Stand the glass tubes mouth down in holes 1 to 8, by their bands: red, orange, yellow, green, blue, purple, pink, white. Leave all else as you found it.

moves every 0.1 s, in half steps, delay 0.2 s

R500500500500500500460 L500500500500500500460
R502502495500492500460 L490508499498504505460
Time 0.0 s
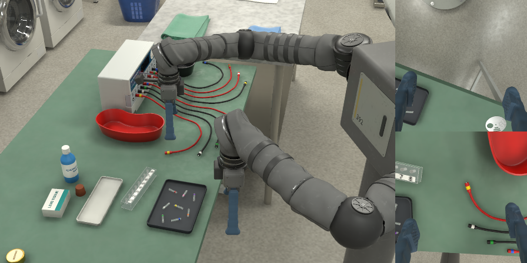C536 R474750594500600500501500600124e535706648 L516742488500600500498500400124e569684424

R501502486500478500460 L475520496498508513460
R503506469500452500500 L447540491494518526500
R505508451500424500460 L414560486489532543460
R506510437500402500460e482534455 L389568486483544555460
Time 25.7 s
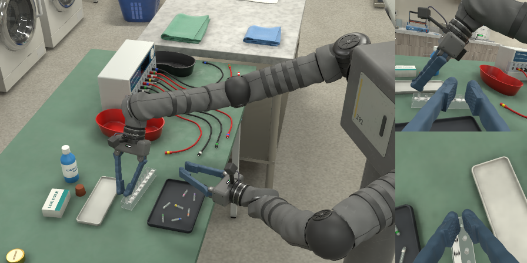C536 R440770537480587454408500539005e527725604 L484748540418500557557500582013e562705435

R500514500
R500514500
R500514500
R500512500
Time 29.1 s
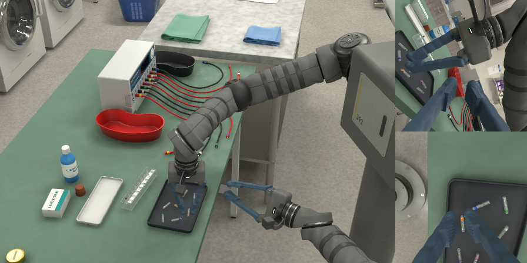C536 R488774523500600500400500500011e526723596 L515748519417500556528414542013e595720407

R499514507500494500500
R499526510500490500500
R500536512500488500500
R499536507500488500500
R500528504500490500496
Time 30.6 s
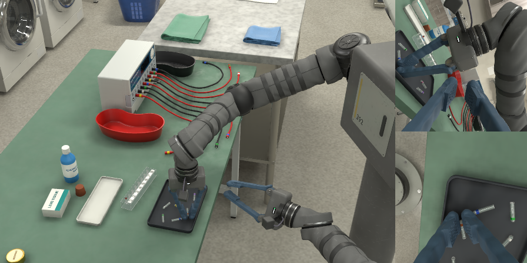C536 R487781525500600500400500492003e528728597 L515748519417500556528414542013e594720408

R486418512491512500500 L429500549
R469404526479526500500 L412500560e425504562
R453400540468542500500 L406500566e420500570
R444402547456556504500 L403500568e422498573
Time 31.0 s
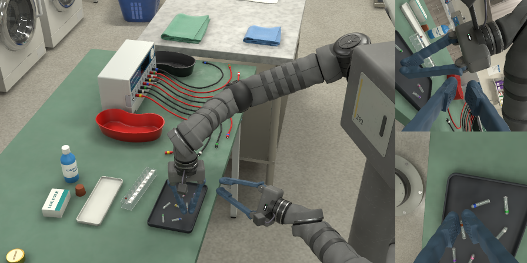C536 R485770527499600496400499497003e526723601 L505748526417500556528413541013e586721414

R441404551449564508500 L403500568e428500577
R441408551448568513500 L405500567e434500578
R445412549451566518500 L408500565e440498577
R459426537460556518500 L424500552
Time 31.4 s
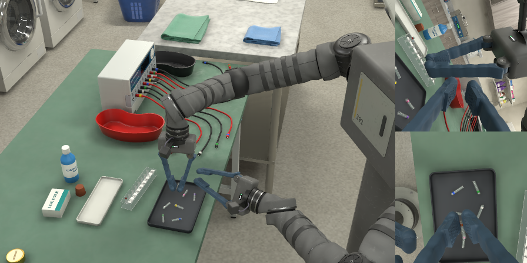C536 R476755534490595472405499531003e527721617 L489748536418500557528413541013e574721427

R477446524471540514500 L444500538
R490468510483524510500 L466500521
R496484505491512505500 L484500511
hold
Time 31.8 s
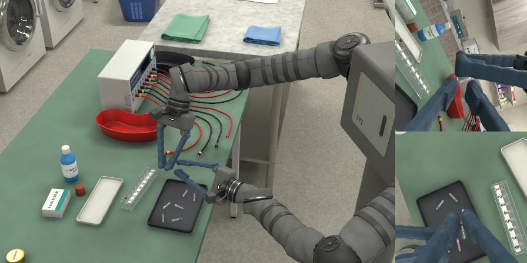C536 R471745539473587459416500555003e531723628 L479748544417500556528413541013e567721436

hold
hold
hold
L497500502
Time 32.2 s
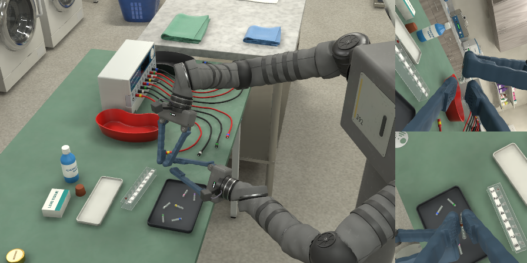C536 R471744539472586458417500556003e531724629 L478748544417500556528413541013e567721436

L493500504
L487500510
L482498512
L482498512
L485500511
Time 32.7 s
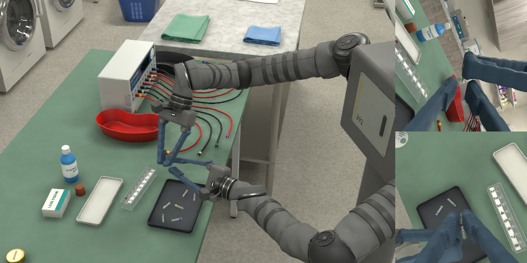C536 R471744539472587459417500556003e531724629 L476748545417500556528413541013e566721438

L490500508
hold
hold
L500500500500500500494
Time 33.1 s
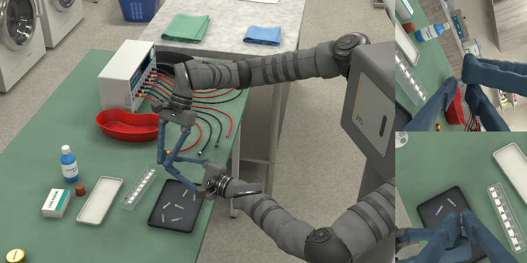C536 R471744539472587459417500556003e531724629 L474748547417500556528413541013e565721440

hold
hold
hold
hold
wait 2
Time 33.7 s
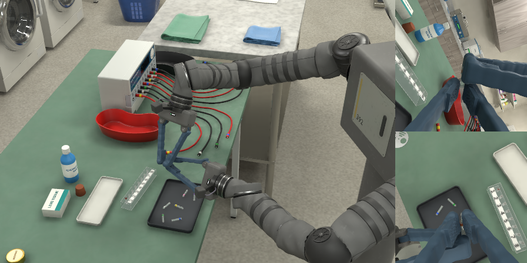C536 R471744539472586458417500556003e531724629 L474748547417500556528413541005e565721440

hold
R500500500500500500506
hold
hold
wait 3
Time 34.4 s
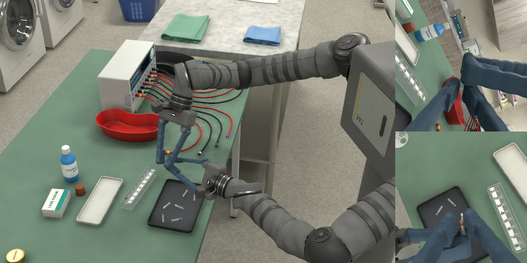C536 R471744539472586458417500556012e531724629 L474748547417500556528413541005e565721440

L499502498492500507500
L498506497478500514500
L494510494456500532500e485466506
L492514490431500548500e476448511
L489518485409500562500e470434517
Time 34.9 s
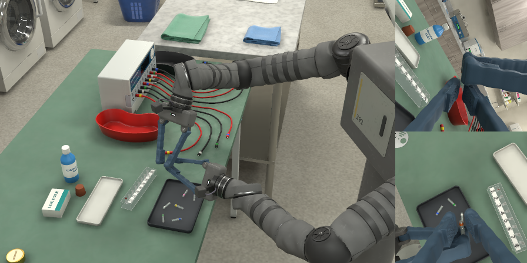C536 R471744539472587459417500556012e531724629 L474748546417500556534420550005e564719440

L487514480398500571500e470426521
L487510480404500565500
L488506482422500553500
R500500500500500500495 L491504489447500536500
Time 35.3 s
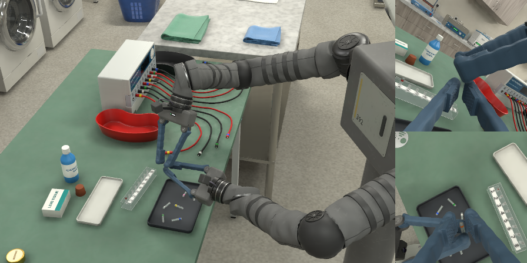C536 R471744539472587459417500556012e531724629 L472751543418500557555479581005e559709443

L496502493470500519500
hold
hold
L500500500
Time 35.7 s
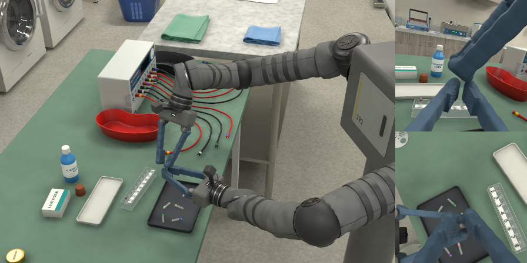C536 R471744539472587459417500556005e531724629 L471751542418500557557500582005e558704444

hold
L500500500500500500507
hold
hold
hold
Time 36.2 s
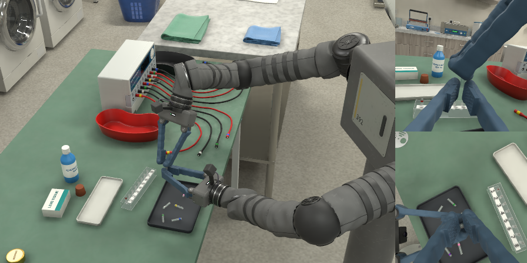C536 R471744539472587459417500556005e531724629 L471751542417500556556500583012e558704444

R495502503 L505500497
R484502509 L516500491
R463510516 L532498480
R440520520500496500500 L553496468
R421534519500492500500 L571492463e525490447
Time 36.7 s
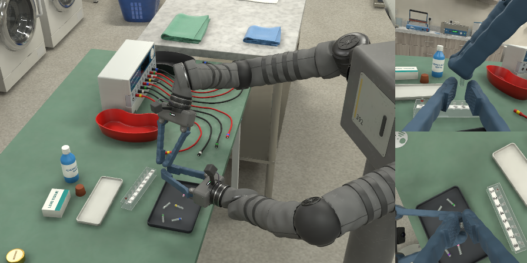C536 R469744540472587458417500556005e531724629 L473751541417500556556500583013e558704443

R413546512500488500500 L583488468e529490445
R413556505501486502500 L577484478e525490454
R415566499501484502500 L563484490e519494469
R425574496501482502500 L542486497e511496483
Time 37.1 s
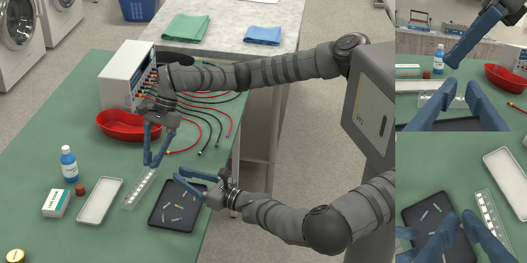C536 R457750542475587457415501552005e530725623 L484750536417501556556500583013e563702434

R433582494499482503500 Le505498493
R450580493499484503500
R468568495499488503500
R483546498501492502500
